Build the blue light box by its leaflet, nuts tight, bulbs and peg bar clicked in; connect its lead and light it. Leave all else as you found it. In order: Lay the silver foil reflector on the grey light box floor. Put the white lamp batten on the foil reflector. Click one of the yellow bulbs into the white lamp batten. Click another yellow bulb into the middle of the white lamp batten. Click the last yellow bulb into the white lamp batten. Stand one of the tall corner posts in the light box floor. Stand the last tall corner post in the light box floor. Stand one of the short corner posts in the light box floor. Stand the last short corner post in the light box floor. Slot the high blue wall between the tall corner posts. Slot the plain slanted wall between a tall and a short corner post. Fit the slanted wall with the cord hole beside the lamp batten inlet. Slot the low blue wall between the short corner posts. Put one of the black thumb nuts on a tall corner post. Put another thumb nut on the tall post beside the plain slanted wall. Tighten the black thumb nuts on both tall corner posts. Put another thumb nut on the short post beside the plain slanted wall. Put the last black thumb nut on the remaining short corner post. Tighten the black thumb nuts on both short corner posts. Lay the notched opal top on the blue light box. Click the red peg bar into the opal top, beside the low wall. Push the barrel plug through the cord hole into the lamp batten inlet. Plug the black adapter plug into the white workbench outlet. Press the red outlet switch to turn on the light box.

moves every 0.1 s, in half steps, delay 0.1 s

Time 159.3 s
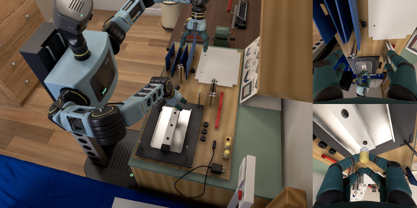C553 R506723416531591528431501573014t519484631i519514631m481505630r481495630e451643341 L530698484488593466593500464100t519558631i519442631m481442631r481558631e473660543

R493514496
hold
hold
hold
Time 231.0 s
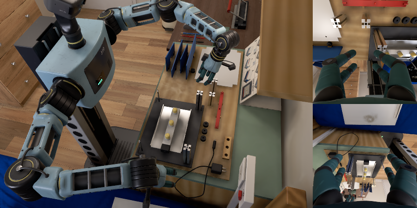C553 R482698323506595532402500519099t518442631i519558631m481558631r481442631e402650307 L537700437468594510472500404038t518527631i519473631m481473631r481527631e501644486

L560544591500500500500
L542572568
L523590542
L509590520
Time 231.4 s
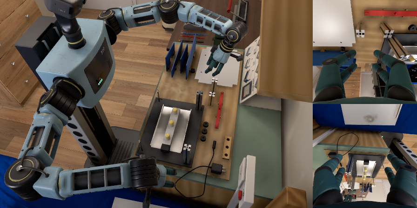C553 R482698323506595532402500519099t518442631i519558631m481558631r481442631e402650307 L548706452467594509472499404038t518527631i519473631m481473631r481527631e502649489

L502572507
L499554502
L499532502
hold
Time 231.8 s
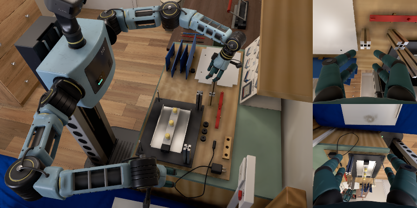C553 R482698323506595532402500519099t518442631i519558631m481558631r481442631e402650307 L549719454467594510472500404038t518527631i519473631m481473631r481527631e503656488

L497506503
hold
hold
hold
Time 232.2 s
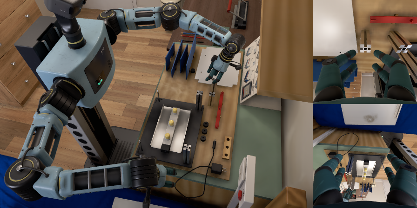C553 R482698323506595532402500519099t518442631i519558631m481558631r481442631e402650307 L549721454467594510472500404038t518527631i519473631m481473631r481527631e503657488

hold
L499516502
L500534500500498500500
L498542499
L497538500
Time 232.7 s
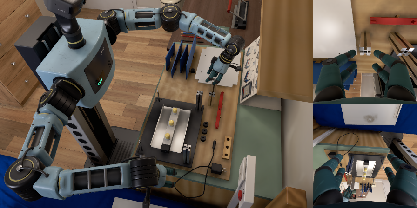C553 R482698323506595532402500519099t518442631i519558631m481558631r481442631e402650307 L550724454467594509472500404038t518527631i519473631m481473631r481527631e503658487

L497524500
L497512503
hold
hold
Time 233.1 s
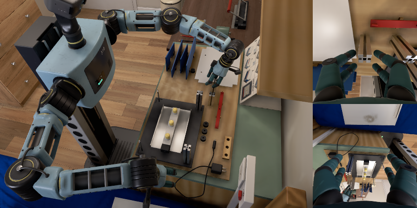C553 R482698323506595532402500519099t518442631i519558631m481558631r481442631e402650307 L550728453467594509473500404038t518527631i519473631m481473631r481527631e503661486

hold
Lt500495500i500505500m500505500r500495500
hold
Lt500495500i500505500m500505500r500495500
Lt500495500i500505500m500505500r500495500
Lt500495500i500505500m500505500r500495500
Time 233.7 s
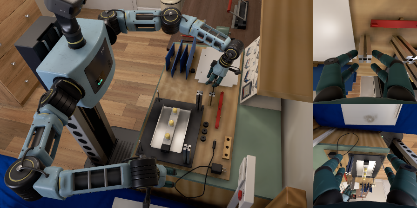C553 R482698323506595532402500519099t518442631i519558631m481558631r481442631e402650307 L550728453467594509473500404029t518522631i519477631m481477631r481522631e503661486

Lt500495500i500504500m500505500r500495500
Lt501500500i500499500m500505500r500495500
Lt500501500m500505500r500495500
Lm500505500r500495500
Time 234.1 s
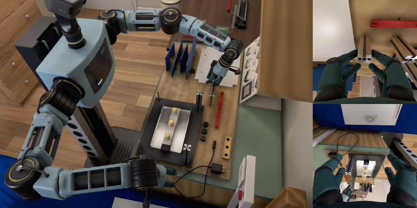C553 R482698323506595532402500519099t518442631i519558631m481558631r481442631e402650307 L550728453467594509473500404023t519519631i519480631m481483631r481517631e503661486

Lm500505500r500495500
Lm500505500r500495500
Lm500505500r500495500
Lm500505500r500495500
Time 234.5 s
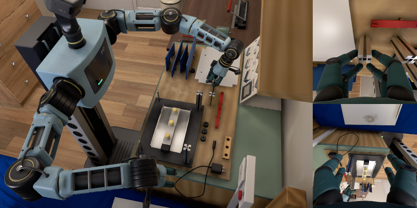C553 R482698323506595532402500519099t518442631i519558631m481558631r481442631e402650307 L550728453467594509473500404025t518520631i519479631m481490631r481510631e503661486

Lm500505500r500495500
Lt500496499i500504499m500503499r500496499
Lt500489496i500515495m500512493r500487493
Lt500483493i500524490m500521487r500479487
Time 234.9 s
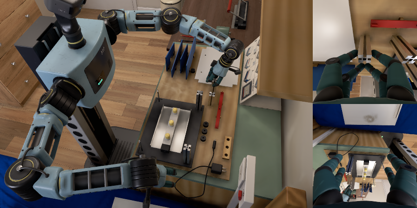C553 R482698323506595532402500519099t518442631i519558631m481558631r481442631e402650307 L550728453467594509473500404024t518519631i519479631m481493631r481507632e503661486

Lt500483493i500526489m500523486r500476485
Lr500477486
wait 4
L497498500
hold
hold
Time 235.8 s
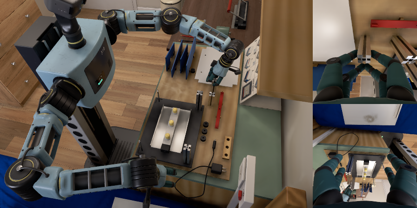C553 R482698323506595532402500519099t518442631i519558631m481558631r481442631e402650307 L550728453467594509473500404019t518516630i519481631m481495630r481505630e503661486

L496498502
hold
hold
hold
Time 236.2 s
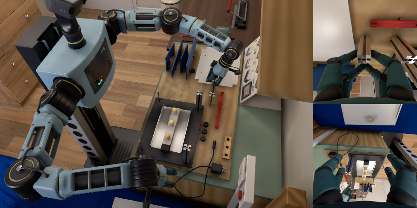C553 R482698323506595532402500519099t518442631i519558631m481558631r481442631e402650307 L550728453467594509473500404019t518516630i519481631m481495630r481505630e503661486

Re504496501 L497466503e500478500
L497434503
L497396503
L496376502
L494362501
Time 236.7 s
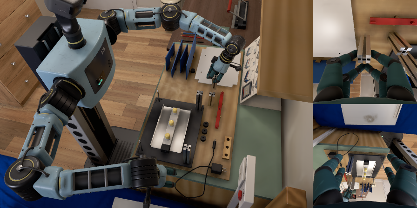C553 R482698323506595532402500519099t518442631i519558631m481558631r481442631e402649307 L550717453467594509473500404019t518516630i519481631m481495630r481505630e502653488

L490360497
L473368483
L451382465
L427412443
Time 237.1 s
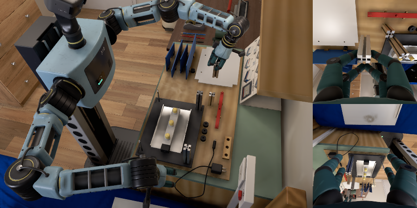C553 R482698323506595532402500519099t518442631i519558631m481558631r481442631e402649307 L548695451467594509473500404019t518516630i519481631m481495630r481505630e501643489

L409444428
L398472417e488468506
L393488413499500502500
L390496410
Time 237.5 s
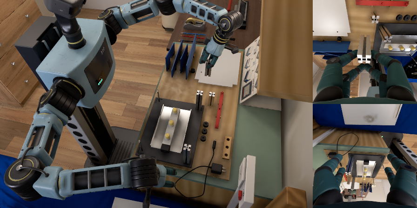C553 R482698323506595532402500519099t518442631i519558631m481558631r481442631e402649307 L536686441468594510472501404019t518516630i519481631m481495630r481505630e499638491

L390498410
L388498409
L388500409
L388500409
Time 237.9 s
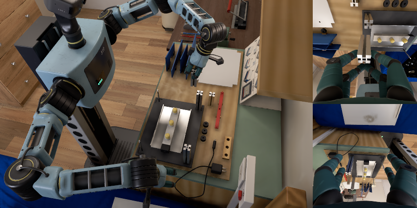C553 R482698323506595532402500519099t518442631i519558631m481558631r481442631e402649307 L516685424468594510472501404019t518516630i519481631m481495630r481505630e498634486

L390500410499500502500e490488443
L390500410t500485494i500526488e486486435
L391500409
L390500407
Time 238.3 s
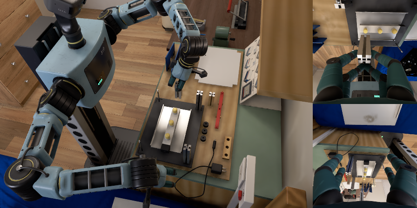C553 R482698323506595532402500519099t518442631i519558631m481558631r481442631e402649307 L500686411468594510472501404019t518516630i519481630m481495630r481505630e497632479

L388500409
L388500409497500500500
L388500409
L388500409
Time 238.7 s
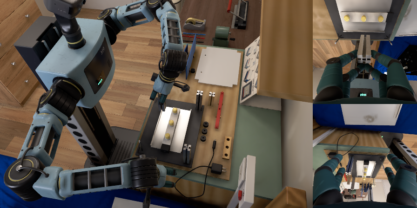C553 R482698323506595532402500519099t518442631i519558631m481558631r481442631e402649307 L480686394468594510472501404019t518516630i519481630m481495630r481505630e491631463

L390500410
L391506412499500502500e441508408
L399516418
L422540437
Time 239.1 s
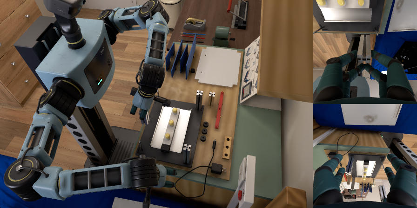C553 R482698323506595532402500519099t518442631i519558631m481558631r481442631e402649307 L465686381468594510472501404019t518516630i519481630m481495630r481505630e485632452

L451560462497500500500
L477564484e502546478
L493554496
L497534500
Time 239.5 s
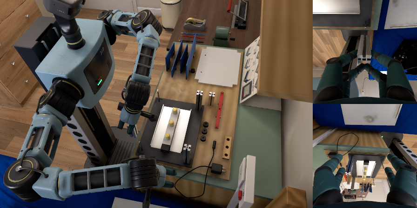C553 R482698322506595532402500519099t518442631i519558631m481558631r481442631e402649307 L455694372468594511471501404019t518516630i519481630m481495630r481505630e480636443

hold
L496506502
hold
hold
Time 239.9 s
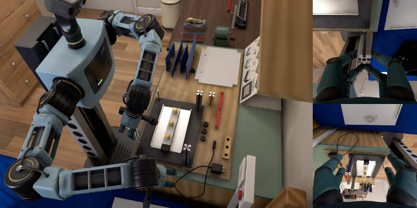C553 R482698323506595532402500519099t518442631i519558631m481558631r481442631e402649307 L455698372467594510471500404019t518516630i519481630m481495630r481505630e481640443

hold
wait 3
Le504516498
Le508528496
L504500501
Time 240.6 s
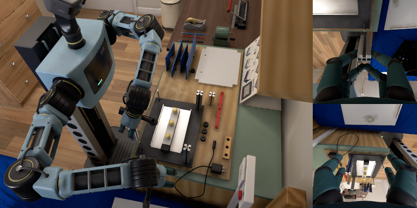C553 R482698323506595532402500519099t518442631i519558631m481558631r481442631e402649307 L455698372467594510471500404019t518516630i519481630m481495630r481505630e481640443

L517504498503502500500e499530489
L522510495504502498500
L521516496504502498500
L511518499
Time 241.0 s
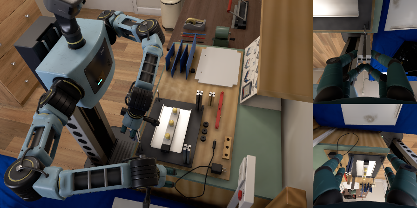C553 R482698323506595532402500519099t518442631i519558631m481558631r481442631e402649307 L458699371468594511471502404019t518516630i519481630m481495630r481505630e482645441

hold
L500506503
hold
hold
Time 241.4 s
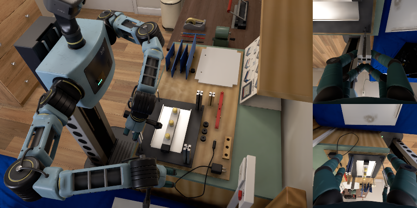C553 R482698323506595532402500519099t518442631i519558631m481558631r481442631e402649307 L459701371468594512470502405019t518516630i519481630m481495630r481505630e481646441

hold
L500500503
L500502503
L500506503
L500508503
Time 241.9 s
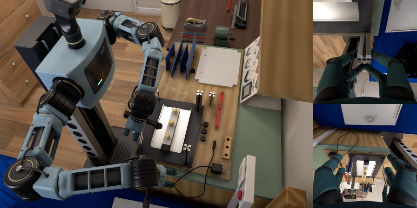C553 R482698323506595532402500519099t518442631i519558631m481558631r481442631e402649307 L459702371468594512470502405019t518516630i519481630m481495630r481505630e481647441

L497510503
L497510503
L497508503
hold
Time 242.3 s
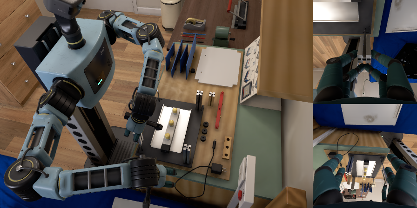C553 R482698323506595532402500519099t518442631i519558631m481558631r481442631e402649307 L459704371468594512470502405019t518516630i519481630m481495630r481505630e482647441

Lt500486495i500526487
hold
hold
L499516504
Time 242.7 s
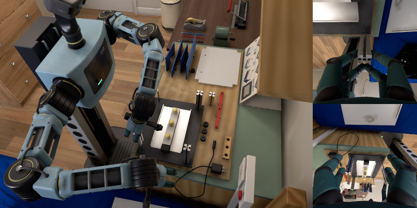C553 R482698323506595532402500519099t518442631i519558631m481558631r481442631e402649307 L459704371468594512470502405019t518517631i519482630m481495630r481505630e482648441

L499534504
L499550504
L497566503
L500562503e501546493
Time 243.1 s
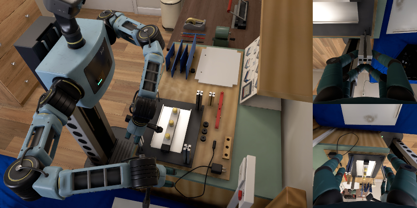C553 R482698323506595532402500519099t518442631i519558631m481558631r481442631e402649307 L459710371468594512470502405019t518518631i519483629m481495630r481505630e482650440

L499560504500500500500e501550493
L499554504e501550496
L500546503e496542492
L500532503
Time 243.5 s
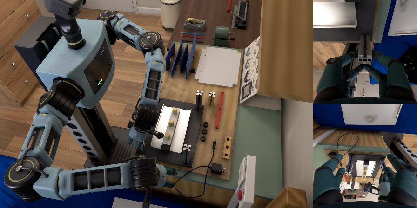C553 R482697323506595532402500519099t518442631i519558631m481558631r481442631e402649307 L459720371468594513470502405019t518518631i519483629m481495630r481505630e482657440

L500516503
hold
hold
Lt500484494i500524489
hold
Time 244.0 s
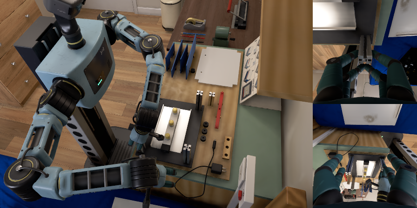C553 R482698323506595532402500519099t518442631i519558631m481558631r481442631e402649307 L459723371468594512470502405019t518517631i519483630m481495630r481505630e482660440

L500500503
L500504503
L500508503
L500508503e497516497
L500508503
L500508503
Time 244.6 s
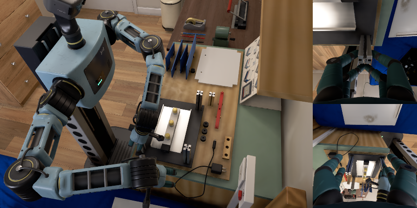C553 R482698323506595532402500519099t518442631i519558631m481558631r481442631e402649307 L459724371468594512470502405019t518517631i519483630m481495630r481505630e482661440

L500510503
hold
hold
L500498503
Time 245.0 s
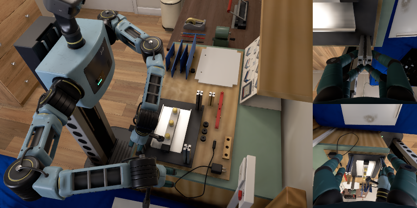C553 R482698323506595532402500519099t518442631i519558631m481558631r481442631e402649307 L459725371468594512470502405019t518517631i519483630m481495630r481505630e482663440

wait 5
Lt500492497i500513495m500512494r500488494
Lt500499500i500499500m500499500r500499500
Lt500502500i500498500m500498500r500502500
Lt500504500i500496500m500496500r500504500
Lt500511500i500490500m500485500r500516500
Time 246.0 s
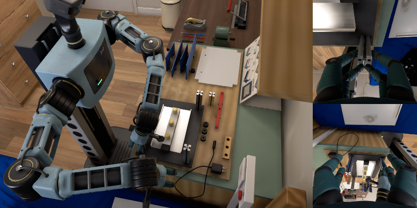C553 R482698323506595532402500519099t518442631i519558631m481558631r481442631e402649307 L459725371468594512470502405023t518519631i519480630m481492630r481506631e482663440

Lt501512500i500488500m500482500r500519500
Lt501505500i500493501m500485501
Lt500499500i500500501r500509500
Lt500497500
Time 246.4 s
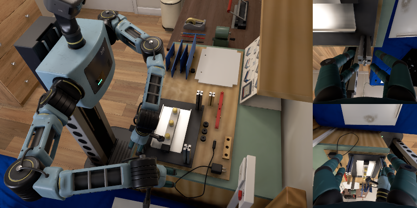C553 R482698323506595532402500519099t518442631i519558631m481558631r481442631e402649307 L459725371468594512470502405044t519530631i519470630m481477631r481523631e482663440

hold
hold
Li500501500
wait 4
L497470503
L497436503
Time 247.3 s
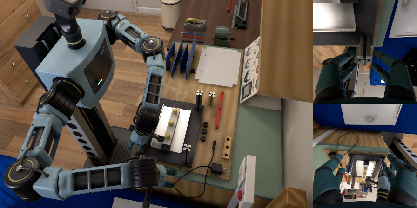C553 R482698323506595532402500519099t518442631i519558631m481558631r481442631e402649307 L459725371468594512470502405038t519527631i519473631m481474631r481527631e482662440

L501400506
L506382508
L527382524
L551396542
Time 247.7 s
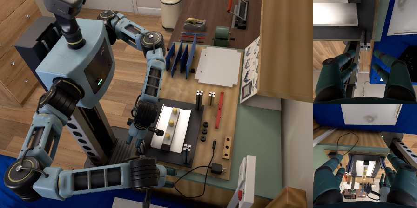C553 R482698323506595532402500519099t518442631i519558631m481558631r481442631e402649307 L460712371468594512470502405038t519527631i519473631m481473631r481527631e484656441

L577428560
L597458574
L608482580
L612494584
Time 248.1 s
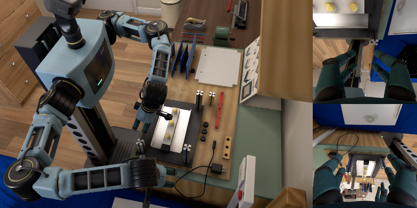C553 R482698323506595532402500519099t518442631i519558631m481558631r481442631e402649307 L471698379468594512470502404038t519527631i519473631m481473631r481527631e490650449

L611498585
L611500585
L611500585
L612500584503504500500
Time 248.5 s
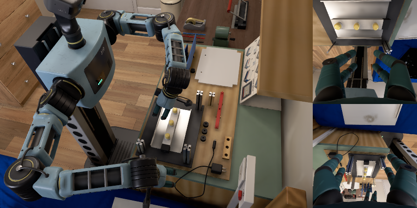C553 R482698323506595532402500519099t518442631i519558631m481558631r481442631e402649307 L489697392468594512470502405038t519527631i519473631m481473631r481527631e497650462

L612500584503522500500
L611502583501542498500e506492518
L602502578500560500500e499480507
L594500571500568500500e494470498
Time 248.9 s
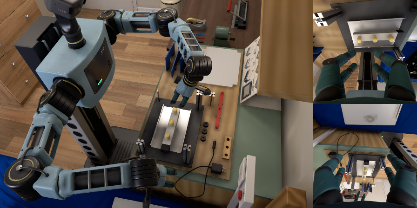C553 R482698323506595532402500519099t518442631i519558631m481558631r481442631e402649307 L508697405469594515461502408038t519527631i519473631m481473631r481527631e499650469

L585498567500574500500e494472492
L579498562500576500500e495484493
L576498559498576499500
L573498557500576500500
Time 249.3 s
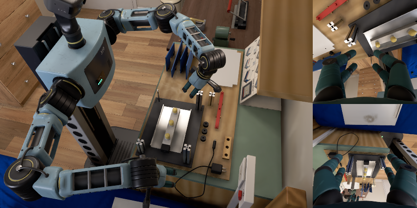C553 R482698323506595532402500519099t518442631i519558631m481558631r481442631e402649307 L523698416476594525428501430038t519527631i519473631m481473631r481527631e499646470

L573500557501576498500
L573500557501576498500
L573510557500578500500
L569526554500578500500
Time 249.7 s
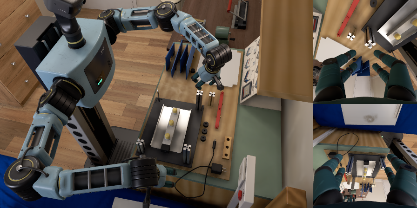C553 R482698323506595532402500519099t518442631i519558631m481558631r481442631e402649307 L537698427491594533404501471038t519527631i519473631m481473631r481527631e499645473

L557556547500576500500
L541582536500572500500
L524594522500558500500
L508592512500542500500
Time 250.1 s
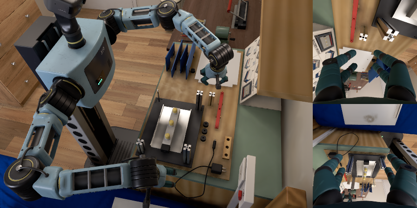C553 R482698323506595532402500519099t518442631i519558631m481558631r481442631e402649307 L546705433503594534400500509038t519527631i519473631m481473631r481527631e501647477

L501574506500524500500
L497556503
L497534503
hold
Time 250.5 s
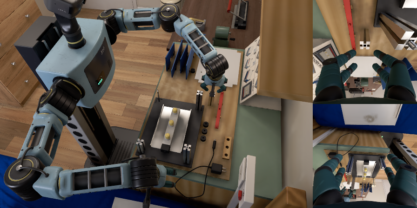C553 R482698323506595532402500519099t518442631i519558631m481558631r481442631e402649307 L548718434509594534404499527038t519527631i519473631m481473631r481527631e502653479

L499506502498500499500
hold
hold
hold
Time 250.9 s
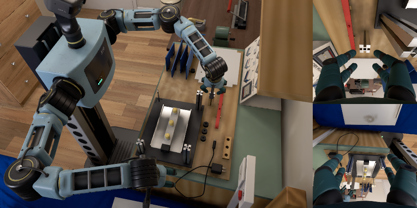C553 R482698323506595532402500519099t518442631i519558631m481558631r481442631e402649307 L548721434509594533404500527038t519527631i519473631m481473631r481527631e502654479

hold
L499518504
L499534504
L499544504
L497538503
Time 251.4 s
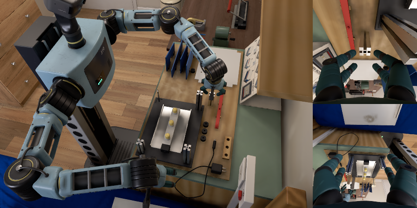C553 R482698323506595532402500519099t518442631i519558631m481558631r481442631e402649307 L548724434509594533404500527038t519527631i519473631m481473631r481527631e502655479

L497526503
hold
hold
hold
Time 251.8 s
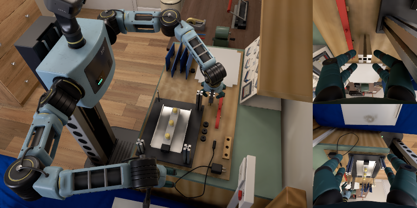C553 R482698323506595532402500519099t518442631i519558631m481558631r481442631e402649307 L548729434509594533404500527038t519527631i519473631m481473631r481527631e502658478

hold
Lt500495500i500505500m500506500r500495500
hold
Lt500495500i500505500m500506500r500495500
Lt500495500i500505500m500506500r500495500
Lt500495500i500505500m500506500r500495500
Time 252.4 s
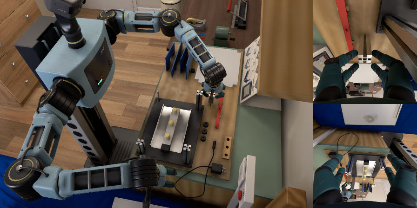C553 R482698323506595532402500519099t518442631i519558631m481558631r481442631e402649307 L548729434509594533404500527029t519522631i519477631m481479631r481522631e502658479

Lt500495500i500505500m500506500r500495500
Lt500501500i500501500m500506500r500495500
Lt500501500m500506500r500495500
Li500500499m500506499r500495500
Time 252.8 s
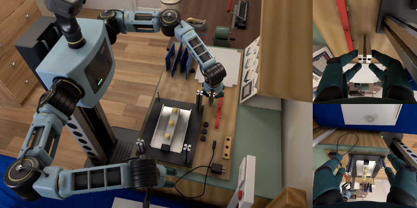C553 R482698323506595532402500519099t518442631i519558631m481558631r481442631e402649307 L548729434509594533404500527023t519519631i519480632m481485631r481517631e502658479

Lm500506500r500495501
Lm500505500r500495500
Lm500505500r500495500
Lr500494500
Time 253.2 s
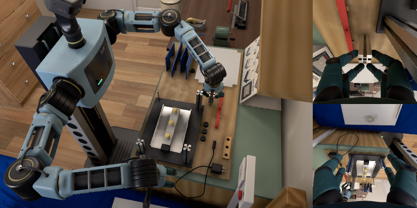C553 R482698323506595532402500519099t518442631i519558631m481558631r481442631e402649307 L548729434509594533404500527025t519520631i519479631m481493631r481510631e502658479

Lr500495500
Lt500493498i500508498m500508496r500492496
Lt500489496i500515495m500515492r500486492
Lt500491497i500512496m500513494r500489494
